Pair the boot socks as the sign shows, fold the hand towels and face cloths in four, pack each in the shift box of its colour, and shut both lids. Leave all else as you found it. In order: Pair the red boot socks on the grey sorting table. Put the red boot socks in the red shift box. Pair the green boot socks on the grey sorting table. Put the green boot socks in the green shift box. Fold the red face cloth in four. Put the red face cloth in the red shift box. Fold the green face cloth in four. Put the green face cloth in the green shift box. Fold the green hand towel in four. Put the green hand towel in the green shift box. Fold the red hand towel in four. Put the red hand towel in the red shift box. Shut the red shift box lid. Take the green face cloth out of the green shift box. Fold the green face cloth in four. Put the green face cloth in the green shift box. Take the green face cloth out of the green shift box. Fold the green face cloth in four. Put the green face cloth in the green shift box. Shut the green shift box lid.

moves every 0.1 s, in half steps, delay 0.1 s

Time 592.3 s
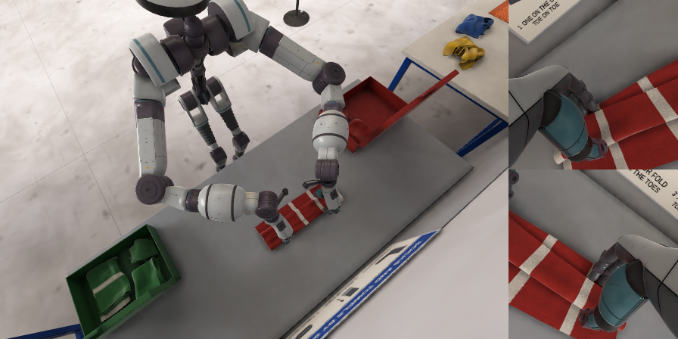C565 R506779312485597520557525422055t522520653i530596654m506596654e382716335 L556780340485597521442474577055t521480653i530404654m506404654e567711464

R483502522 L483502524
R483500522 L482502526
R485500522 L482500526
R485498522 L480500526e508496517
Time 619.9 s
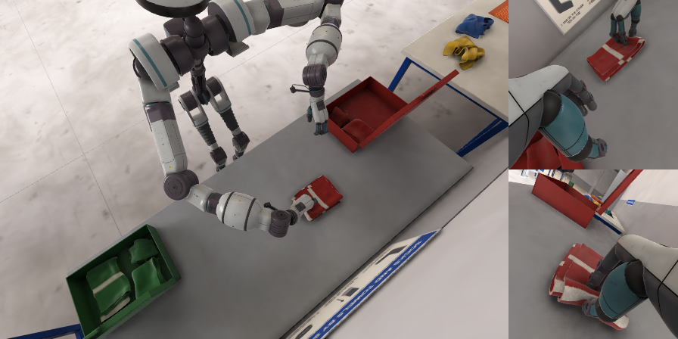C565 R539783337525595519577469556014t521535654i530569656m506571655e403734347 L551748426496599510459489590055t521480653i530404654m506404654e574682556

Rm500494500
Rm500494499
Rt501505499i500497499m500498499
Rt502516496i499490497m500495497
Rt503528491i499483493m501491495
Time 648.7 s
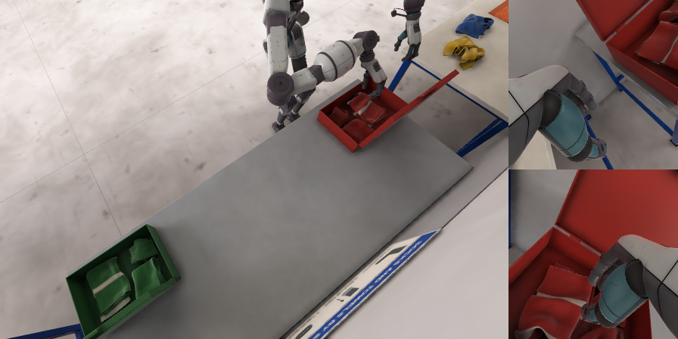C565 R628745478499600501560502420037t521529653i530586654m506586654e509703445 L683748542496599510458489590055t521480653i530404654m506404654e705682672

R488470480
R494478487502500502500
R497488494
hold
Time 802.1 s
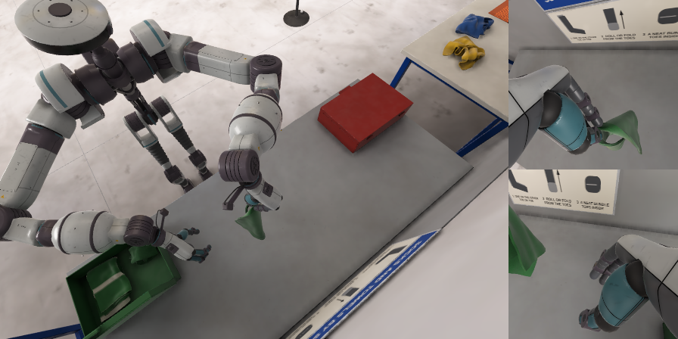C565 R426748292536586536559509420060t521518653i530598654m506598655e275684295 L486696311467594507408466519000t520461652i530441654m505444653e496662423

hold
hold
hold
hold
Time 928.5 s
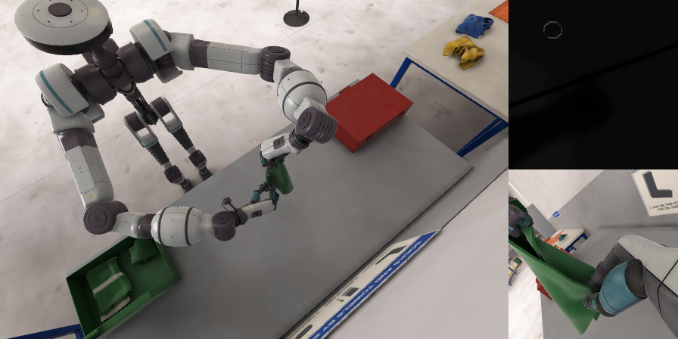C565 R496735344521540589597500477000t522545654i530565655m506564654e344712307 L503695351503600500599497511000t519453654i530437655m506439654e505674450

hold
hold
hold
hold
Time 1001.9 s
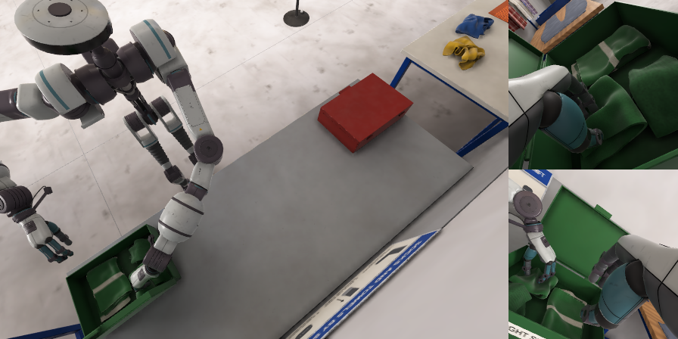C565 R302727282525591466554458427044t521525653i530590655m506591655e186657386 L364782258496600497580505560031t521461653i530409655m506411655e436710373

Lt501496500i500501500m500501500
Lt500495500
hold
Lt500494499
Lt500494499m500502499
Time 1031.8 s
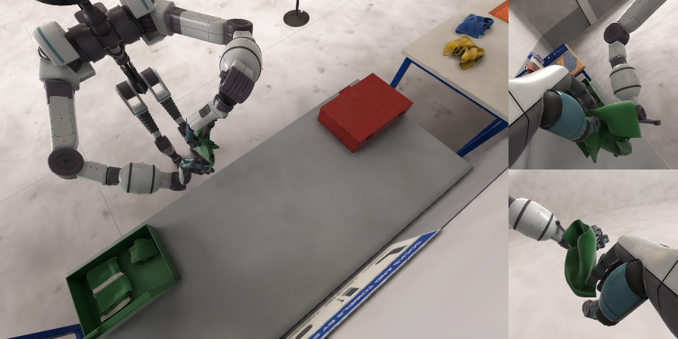C565 R432725363596476485476403503027t522535653i530582654m506582655e292707361 L438682372484598493588517544004t524440650i530415654m505417653e468669488

R500498500 L500498500
hold
hold
hold
hold
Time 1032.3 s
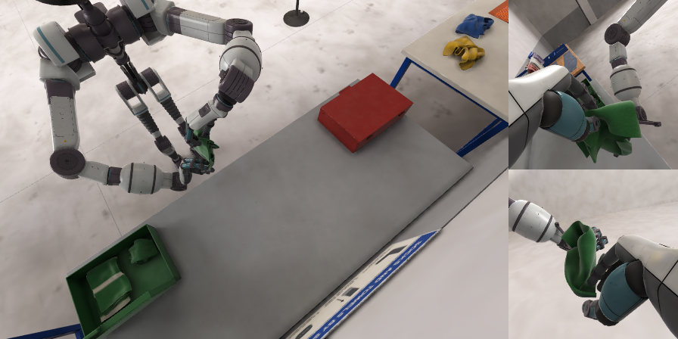C565 R432725363596474486475403504027t522534653i530582654m506582655e292707361 L438682372484598492588517544004t524440650i530415654m505417653e468669488

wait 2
Rm500499500
R500498502t500503500i500497500m500496500
Rt500504500i500496500m500495500
R502498502i500496500m500495500
R502498502t500503500i500496500m500495500
R500496502t500503500i500496500m500495500
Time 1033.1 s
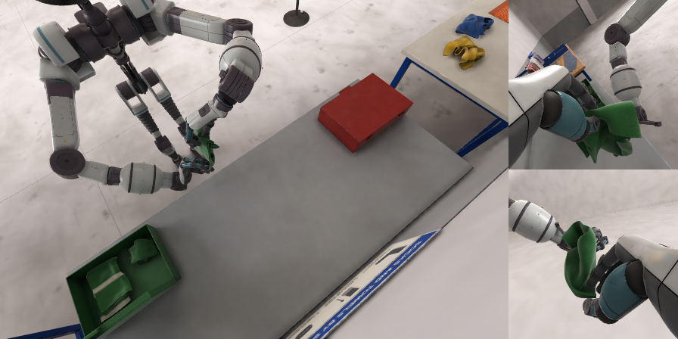C565 R432724364596474486475403504018t522538653i530577654m506576655e292707361 L438682372484598492588517544004t524440650i530415654m505417653e468669488

Ri500496500m500495500
R500498502t499503500i500495500m500495500
Rt499503500i500495500m500495500
R502498502i500495500m500495500
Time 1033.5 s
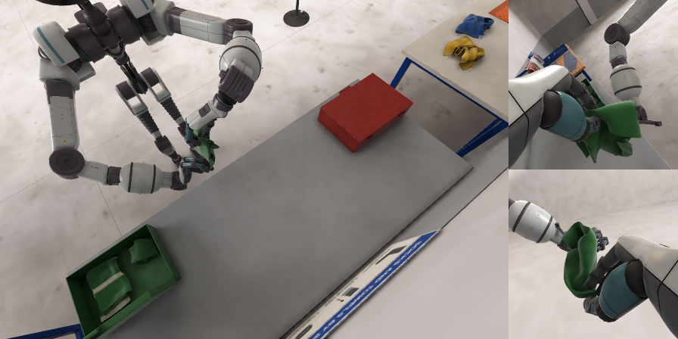C565 R432724364596474486475403504009t521542653i530572655m506570655e292707361 L438682372484598492588517544004t524440650i530415654m505417653e468669488

Rt500503501i500495500m500494500
Rt500504501i500495500m500494500
Rt500504500i500495500m500494499
Rt500507500i500494500
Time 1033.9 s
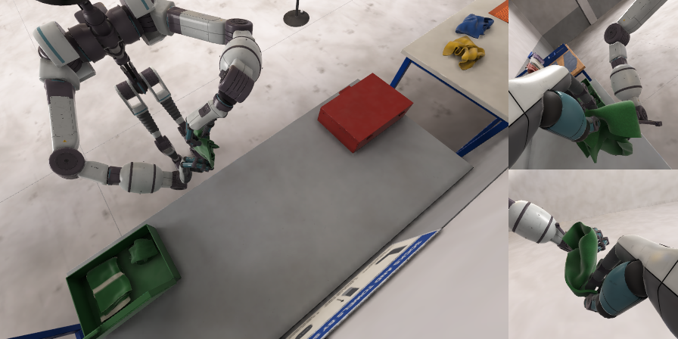C565 R432724364596474486475403504001t521544654i530567655m506564655e292706361 L438682372484598492588517544004t524440650i530415654m505417653e468669488

Rt500508499i500493499m500496499
Rt501510497i500494497m500496498
Rt502523492i499484494m501490496
Rt504535486i499477490m501487493
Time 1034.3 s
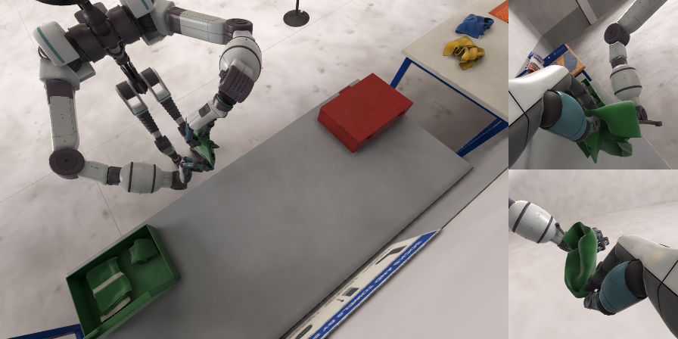C565 R432724364596474486475403504000t522546654i530566655m506563655e292706361 L438682372484598493588517544004t524440650i530415654m505417653e468669488

Rt504536485i499475489m501487493
Rm500493496
hold
hold
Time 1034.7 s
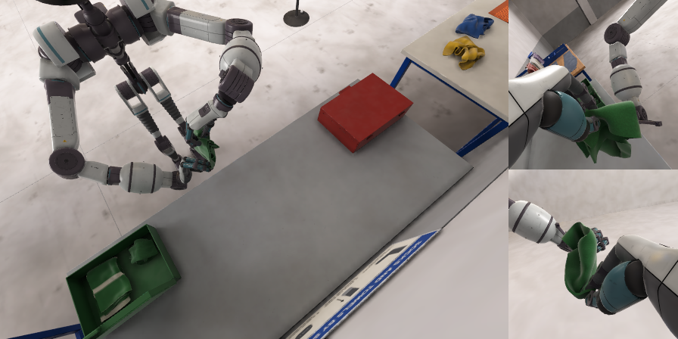C565 R432724364596474486475403504000t520548654i528566656m506553651e292706361 L438682372484598492588517544004t524440650i530415654m505417653e468669488

hold
hold
R491496495503504506500
R481490491504506515500 L500502500
R470484486505506523500e440456480 L498504500
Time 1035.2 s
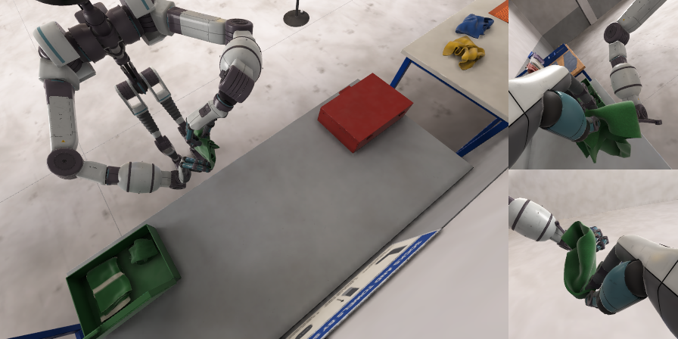C565 R431723363596480483480402503000t521548654i528566656m506553651e288704360 L438682372484598492588517544004t524440650i530415654m505417653e468669488

R464482483507508527500e430446481 L498504500500498500500
R462480483508510529500e423446484 L500506502
R466478485508510529500e425446488 L500508502500498500500
R470478486508508529500 L500510500
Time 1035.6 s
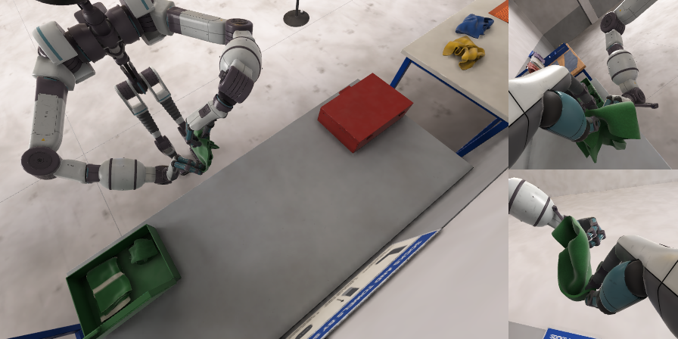C565 R423720359597501475501400498000t521549654i528566656m506554651e273693356 L438684372484598492587517545004t524440650i531415654m505417653e468670489

R472474484508508529500 L502506500498498500500
R474476486508508531500 L502508500
R477474489508510529500 L500510500500498500500
R479472491510512528500e458448498 L498510500500498500500
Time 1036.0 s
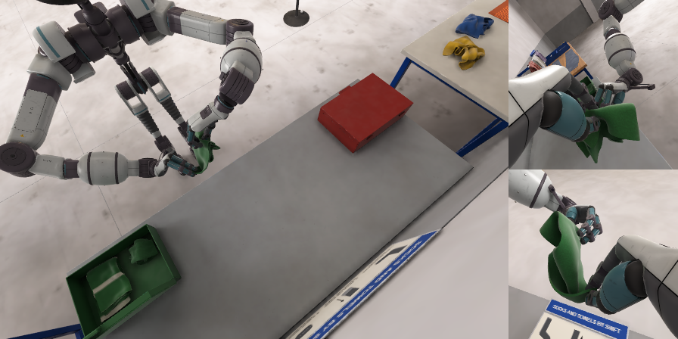C565 R417715356591526468524403490000t521549653i528566656m506553651e260683355 L438686372485598492587517547004t524440650i531415654m505417653e469671490

R481472493513514526500e466446500 L500510500500496500500
R485470494513514526500e474448501 L502512500500494500500
R487466494513516526500e480444501 L500510500
R487470494513516526500e488442502 L500516502500496500500
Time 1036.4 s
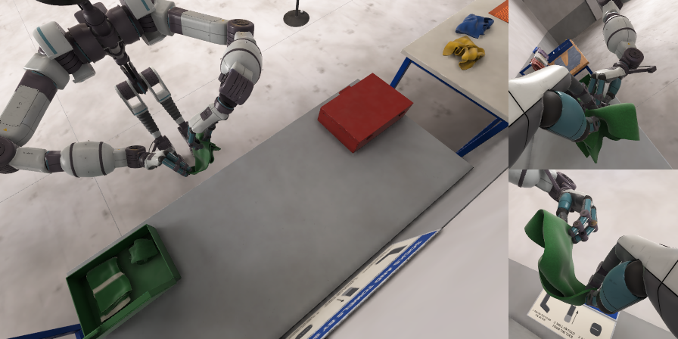C565 R413710354581545462540411478000t521550653i528567656m506553651e254672355 L438689372485598491585517549004t524440650i531415654m505417653e469672491

R487464494513516524500e496434503 L500514500500494500500
R489464494515516524500e502428502 L500516500500494500500
R491468495515516526500e508424503 L500520502500496500500
R493468495515516526500e511424506 L502516500500496500500
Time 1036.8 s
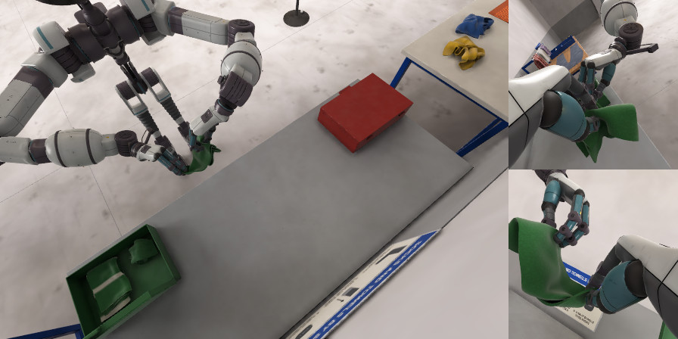C565 R410704352567562459551422464000t521550653i528567656m506553651e253658356 L438692372485599491583517553004t523440650i531415654m505416653e470675493

R495462495513518526500e519418509 L500510500498494500500
R495468495515518526500e525418511 L498514500498494500500
R495468495517516524500e526416516 L500516502500494502500
R497468494519516523500 L500512500500494502500
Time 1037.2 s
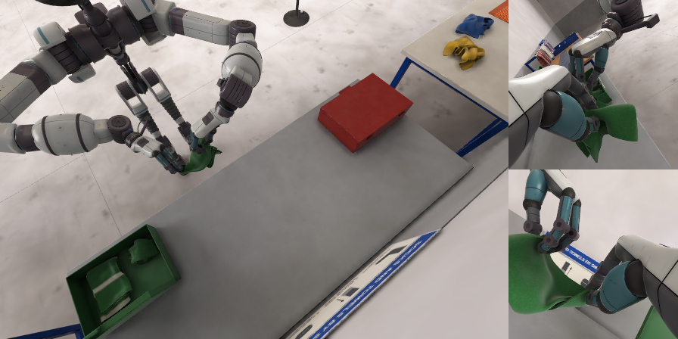C565 R409697351552575459558434452000t521550653i528567656m506553651e257640358 L438694372486598489581518556004t523440650i531415654m505416653e471675496

R495478493521516523500 L500524502500494502500
R497470492519516521500 L502514498498492502500
R497470492519516521500 L502514500498492502500
R499472494521516521500e531434522 L500516502498494502500
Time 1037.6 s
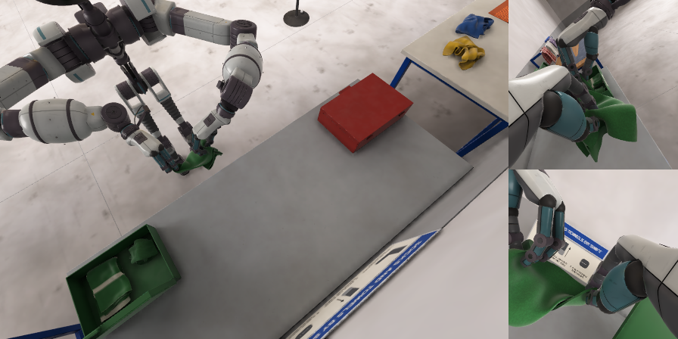C565 R407693349535588466561452437000t521550653i528567656m506553651e262628362 L438698372485598488578519560004t523440650i531415654m505416653e472678498

R499472496522516519500e531440522 L500514502498494502500
R499476496518514518500e528450520 L500514500498494502500
R499482496516512516500e526462516 L500514500500494502500
R501486496512510514500 L500510500500494500500
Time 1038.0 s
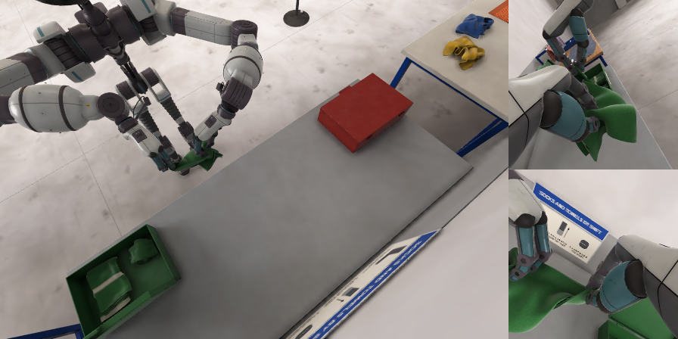C565 R406689349520595476558469425000t521550653i528567656m506553651e267617366 L438701372484598487575521563004t523440650i531415654m505416653e472680501

R501488496509506509500 L500504498
hold
R498498500
R498498500500502500500
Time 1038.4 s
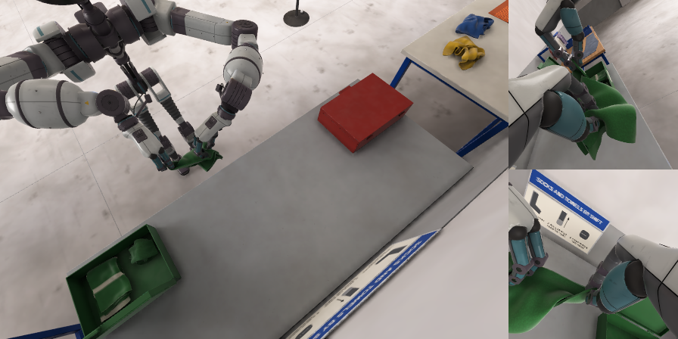C565 R406687349515597480558474422000t521550653i528567656m506553651e269615367 L438702372485598486574521564004t523440650i531415654m505416654e472680501

hold
hold
hold
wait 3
L498506500
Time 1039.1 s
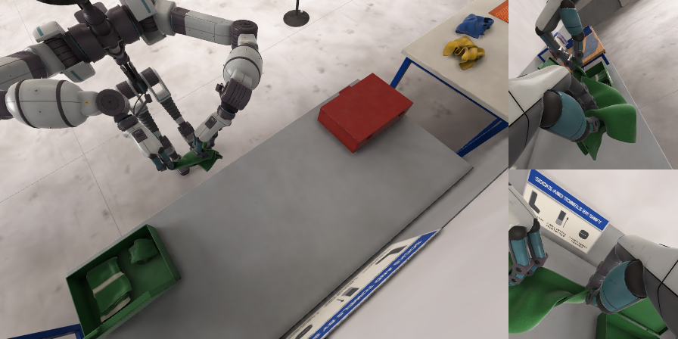C565 R406687349515597480557474422000t521550653i528567656m506553651e269615367 L438702372485598486574521564004t523440650i531415654m505416654e472680501

L494512497t501492495i499511497m501503498
L493516495t499519502i499497500m500493500
L493516493t500533504i499487501m500487501
L493514493t499541503i500484501m500486501
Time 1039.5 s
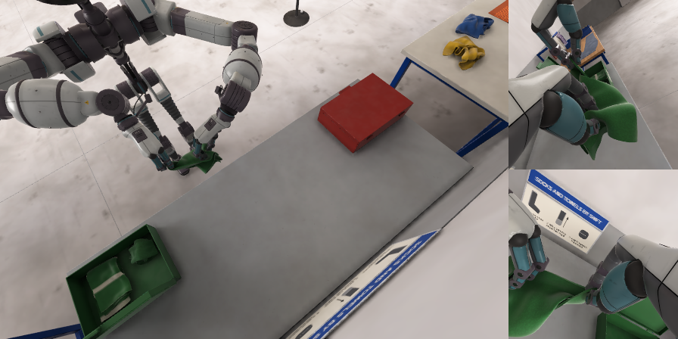C565 R406687349515597479557474422000t521550653i528567656m506553651e269615367 L436705371485598487574520564023t522455652i530412654m506410654e472682501

L493512495t499532501
L500506500t499516500i500496500
L507500505t500504500
L511496508
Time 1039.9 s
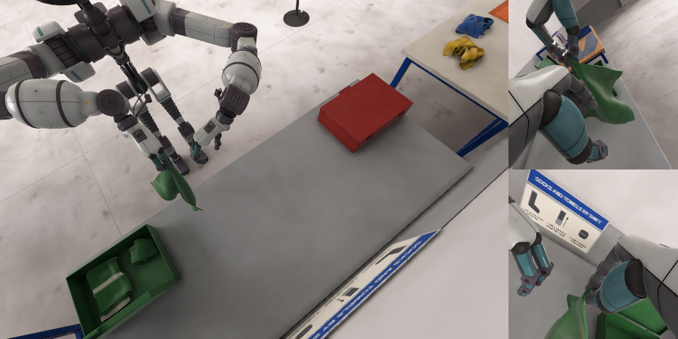C565 R406687349515597479557474422000t521550653i528567656m506553651e269615367 L437706371485598486574520564063t521484653i530401655m506400654e472682501

L511496509
L511496509e505494511
L509496507e505492509
L509496505e503496506
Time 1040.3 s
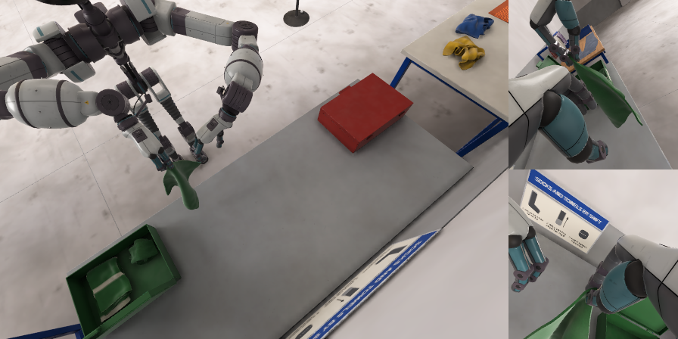C565 R406687349515597479557474422000t521550653i528567656m506553651e269615367 L439706373485598486574521564063t521483653i530401655m506400654e473681503

L509496505e501498506
L505498505
L502500502
hold
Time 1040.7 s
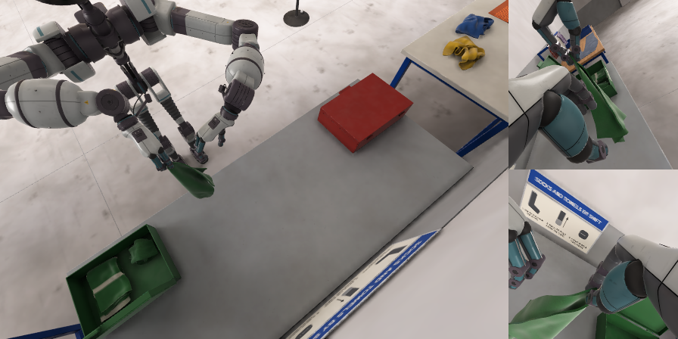C565 R406687349515597479557474422000t521550653i528567656m506553651e269615367 L440705374485598486574521564062t521483653i530401655m506400654e473681503

hold
hold
hold
hold
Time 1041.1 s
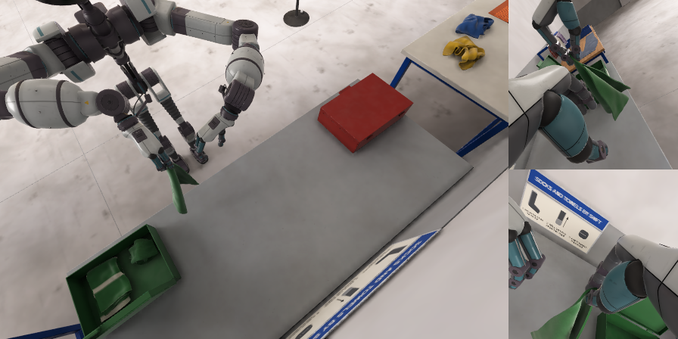C565 R406687349515597479557474422000t521550653i528567656m506553651e269615367 L440705373485598486574520564062t521483653i530401655m506400654e473681503

hold
hold
hold
hold
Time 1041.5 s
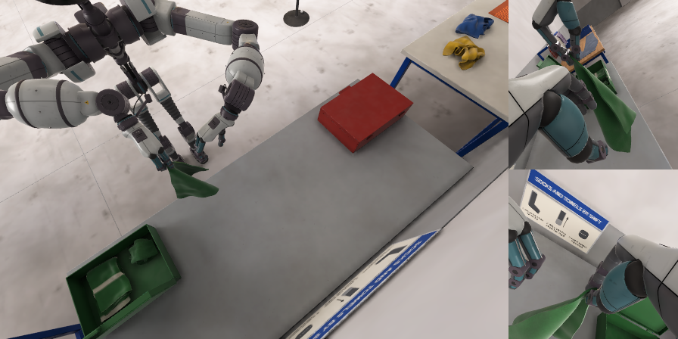C565 R406687349515597479557474422000t521550653i528567656m506553651e269615367 L440705373485598486574520564062t521483653i530401655m506400654e473681503

hold
hold
hold
hold
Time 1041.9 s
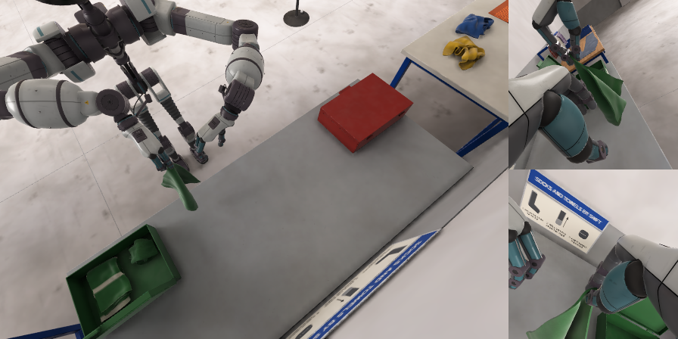C565 R406687349515597479557474422000t521550653i528567656m506553651e269615367 L440705373485598486574520564062t521483653i530401655m506400654e473681503

hold
hold
hold
hold
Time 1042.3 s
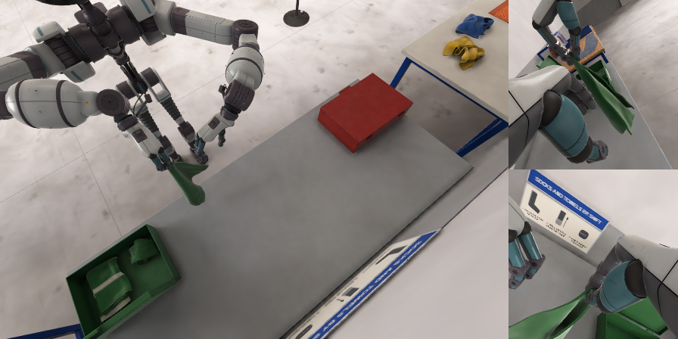C565 R406687349515597479557474422000t521550653i528567656m506553651e269615367 L440705373485598486574520564062t521483653i530401655m506400654e473681503

hold
hold
hold
hold
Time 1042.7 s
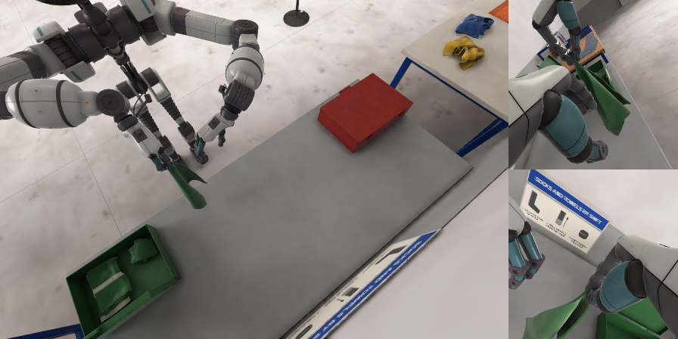C565 R406687349515597479557474422000t521550653i528567656m506553651e269615367 L440705373485598486574520564062t521483653i530401655m506400654e473681503

hold
hold
hold
hold
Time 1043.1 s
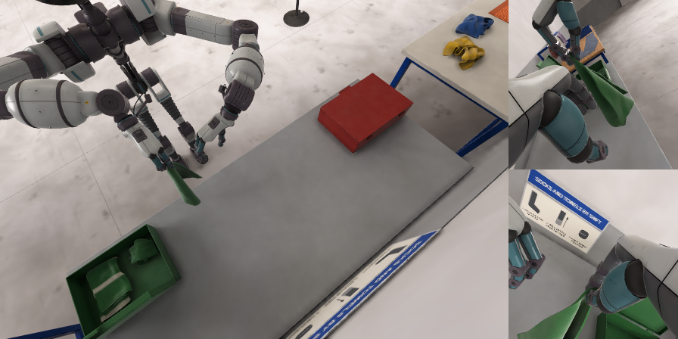C565 R406687349515597479557474422000t521550653i528567656m506553651e269615367 L440705373485598486574520564062t521483653i530401655m506400654e473681503

hold
hold
hold
hold
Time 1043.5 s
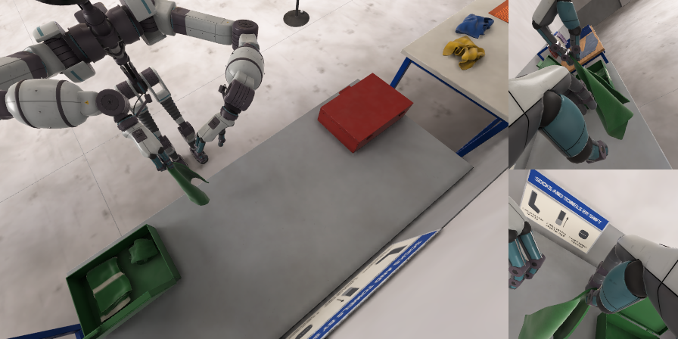C565 R406687349515597479557474422000t521550653i528567656m506553651e269615367 L440705373485598486574520564062t521483653i530401655m506400654e473681503

hold
hold
hold
hold
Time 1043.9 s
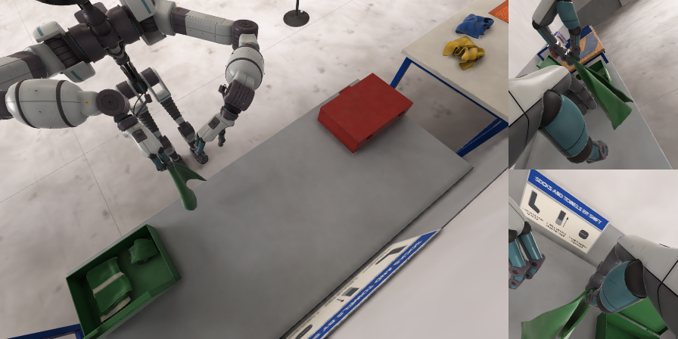C565 R406687349515597479557474422000t521550653i528567656m506553651e269615367 L440705373485598486574520564062t521483653i530401655m506400654e473681503

hold
hold
hold
hold
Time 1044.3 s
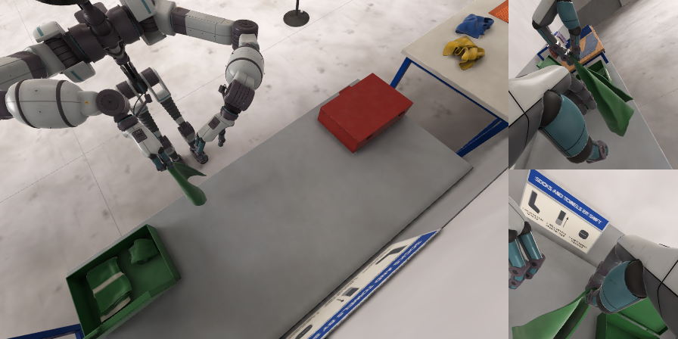C565 R406687349515597479557474422000t521550653i528567656m506553651e269615367 L440705373485598486574520564062t521483653i530401655m506400654e473681503

hold
hold
hold
hold
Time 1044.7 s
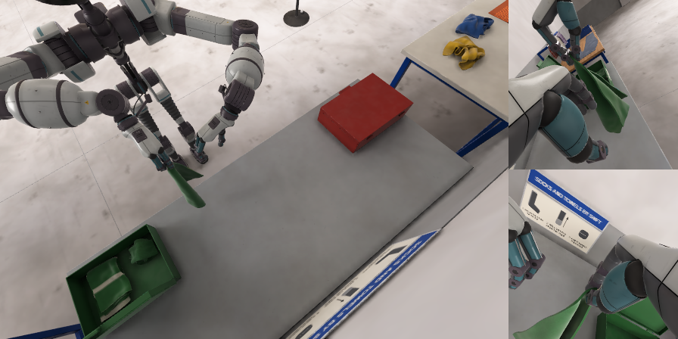C565 R406687349515597479557474422000t521550653i528567656m506553651e269615367 L440705373485598486574520564062t521483653i530401655m506400654e473681503

hold
hold
hold
hold
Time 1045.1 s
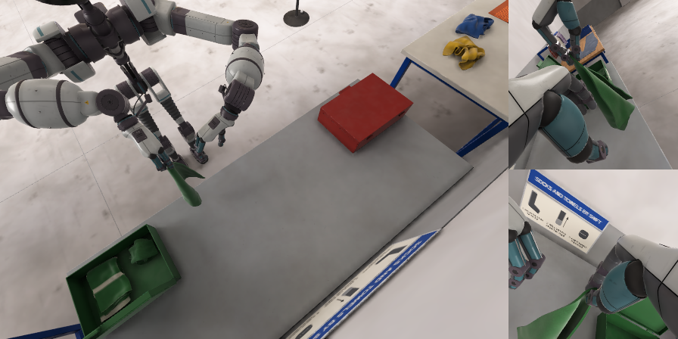C565 R406687349515597479557474422000t521550653i528567656m506553651e269615367 L440705373485598486574520564062t521483653i530401655m506400654e473681503

hold
hold
hold
hold
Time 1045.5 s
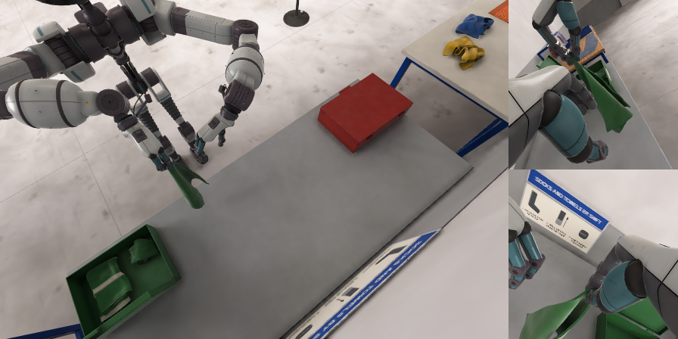C565 R406687349515597479557474422000t521550653i528567656m506553651e269615367 L440705373485598486574520564062t521483653i530401655m506400654e473681503

hold
hold
hold
hold
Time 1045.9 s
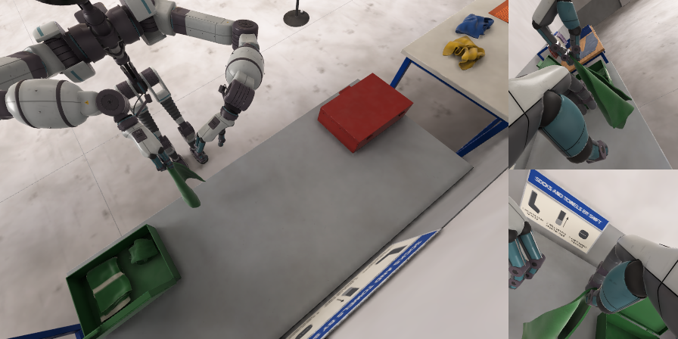C565 R406687349515597479557474422000t521550653i528567656m506553651e269615367 L440705373485598486574520564062t521483653i530401655m506400654e473681503

hold
hold
hold
hold
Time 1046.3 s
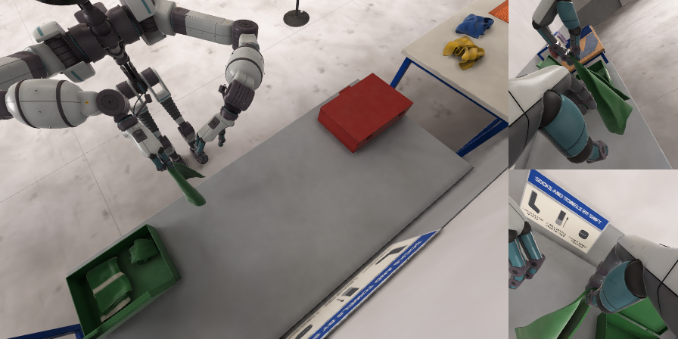C565 R406687349515597479557474422000t521550653i528567656m506553651e269615367 L440705373485598486574520564062t521483653i530401655m506400654e473681503

hold
hold
hold
hold
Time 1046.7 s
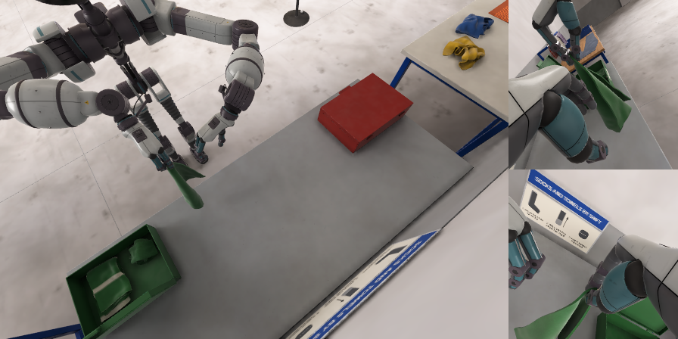C565 R406687349515597479557474422000t521550653i528567656m506553651e269615367 L440705373485598486574520564062t521483653i530401655m506400654e473681503

hold
hold
hold
hold
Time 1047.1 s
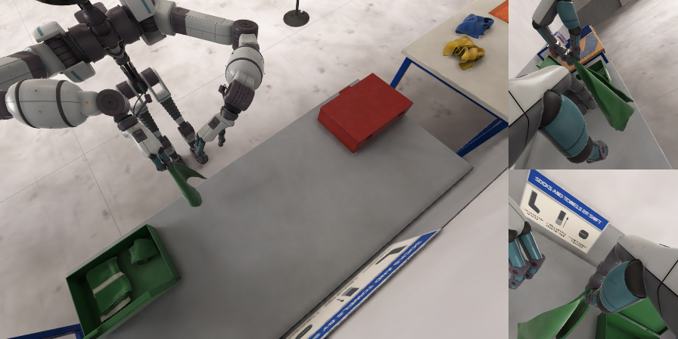C565 R406687349515597479557474422000t521550653i528567656m506553651e269615367 L440705373485598486574520564062t521483653i530401655m506400654e473681503

hold
hold
hold
hold
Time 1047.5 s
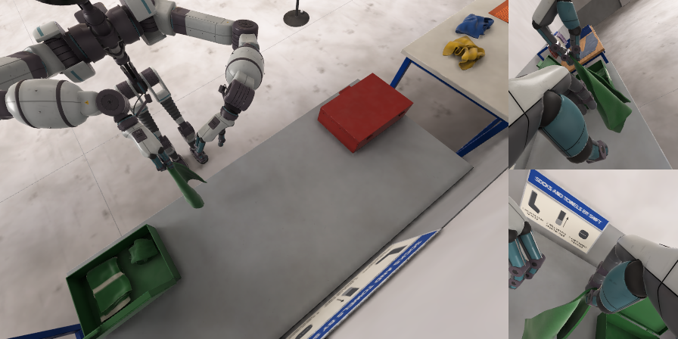C565 R406687349515597479557474422000t521550653i528567656m506553651e269615367 L440705373485598486574520564062t521483653i530401655m506400654e473681503

hold
hold
hold
hold
